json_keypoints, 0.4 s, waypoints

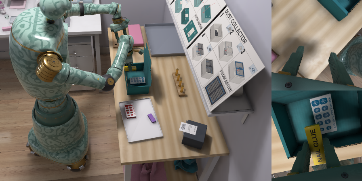R 516 36 107, 14 0 -99, -2 -100 0, 25. L 488 261 153, 19 -33 -93, -86 -50 0, 50. Base. Camera 323 -1259 1348, 12 66 -74, 99 -13 4
{"right": {"points": [499.7, 35.9, 226.3, 516.7, 58.2, 107.5, 515.6, 12.9, 107.5]}, "left": {"points": [465.6, 300.6, 264.1, 458.1, 243.5, 153.1, 518.6, 278.7, 153.0]}, "base": [0.0, 0.0, 0.000]}

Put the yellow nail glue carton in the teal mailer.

{"right": {"points": [543.7, 61.3, 204.1, 560.6, 82.6, 85.3, 559.7, 39.3, 85.3]}, "left": {"points": [466.0, 300.4, 264.1, 458.2, 243.4, 153.2, 518.6, 278.7, 152.8]}, "base": [-0.1, -0.1, 0.001]}
